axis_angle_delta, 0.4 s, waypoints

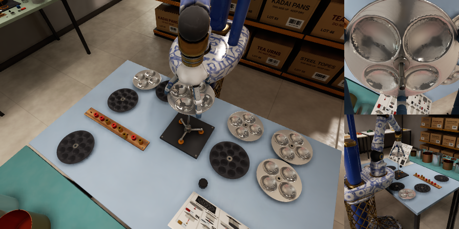R 408 165 1044, -2 3 -100, -26 96 3, 142, tips 0 -87 144, 75 43 143, -71 41 145. Base. Camera 783 339 1515, -48 -33 -82, -53 85 -3

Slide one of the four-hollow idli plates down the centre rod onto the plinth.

position: -0.2 -0.1 1.5; rotation: 0.96 0.26 -0.01 14.2; gripper: 12.9; thumb: 0.0 1.2 0.4; index: -0.9 -0.4 0.4; middle: 1.5 -0.9 0.5
base: 0.0 0.0 0.0
